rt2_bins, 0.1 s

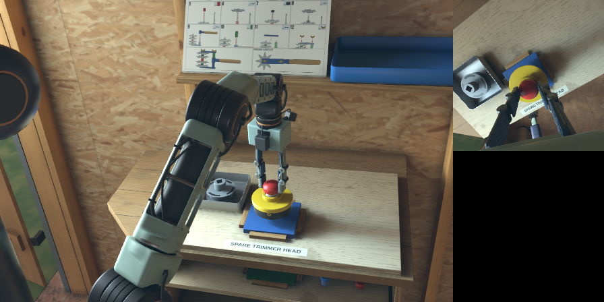R 626 45 147, 1 0 -100, -1 -100 0, 45. Camera -363 -487 940, 71 48 -52, 52 -85 -8

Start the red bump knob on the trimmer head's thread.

0 128 128 127 128 128 128 192
